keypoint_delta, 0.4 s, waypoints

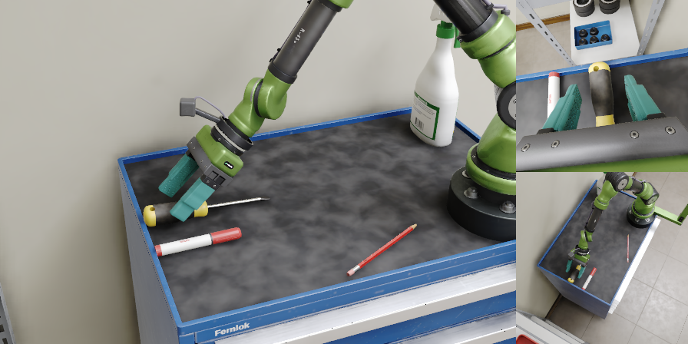R -134 633 920, -67 70 -26, -36 0 93, 62. Camera 672, 0 53 85, 100 0 0

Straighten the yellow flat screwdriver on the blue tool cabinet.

R502516495482499540513499466
